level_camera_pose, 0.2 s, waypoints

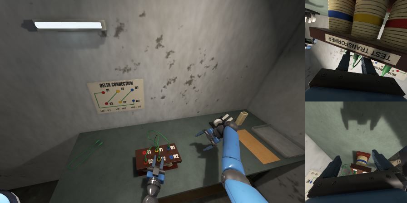R 352 689 485, -57 81 9, 34 34 -88, 94. L 39 681 360, 22 4 98, -98 1 22, 36. Base. Camera 839, 0 56 83, 100 0 0
R588672371443581509534534412094 L510670340522504598402501522036 B500500500

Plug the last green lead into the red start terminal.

L507669334522507597403509521036
